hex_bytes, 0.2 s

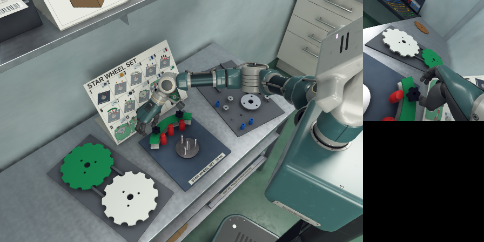R -127 945 655, -5 100 -3, -77 -5 -64, 36, tips 8 24 123, 24 75 125, 6 75 125, -10 41 66, -21 39 59. Base. Camera 1812, 0 80 59, 100 -1 0

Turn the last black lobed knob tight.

8927B67FD8008008008518157CB8108008008008008008008008008008008008008007FE7FD
